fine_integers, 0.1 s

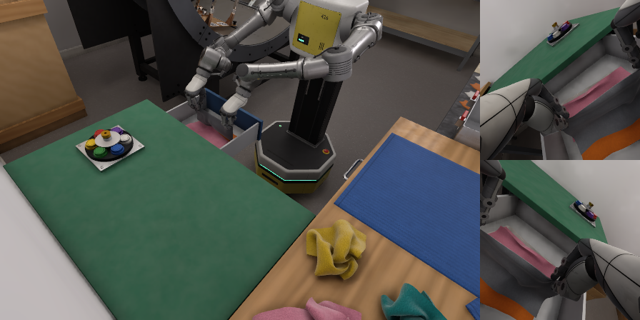R 693 -222 790, 1 0 -100, 100 3 1, 0, tips 16 36 134, 25 49 134, 6 49 134, -11 47 60. L 690 -22 798, 1 1 -100, -100 4 -1, 0, tips 17 -39 135, 26 -53 135, 7 -53 135, -11 -46 60. Base. Camera 1421 641 1593, -55 -44 -71, -67 74 6
69306,-22177,78999,21891,22518,101,0,1613,3555,13366,2528,4864,13380,626,4877,13430,-1065,4673,6045,68999,-2225,79803,-21653,22613,-51,0,1661,-3934,13512,2648,-5262,13526,670,-5318,13527,-1069,-4619,6012,0,0,0

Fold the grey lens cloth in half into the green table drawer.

70743,-22250,77757,21840,22461,215,0,1708,4832,12973,2362,4463,13207,628,4429,13233,-1064,4680,6046,70454,-2210,78480,-21623,22587,-173,0,1842,-5730,12930,2346,-4460,13227,614,-4749,13186,-1065,-4537,6078,-10,-7,-1
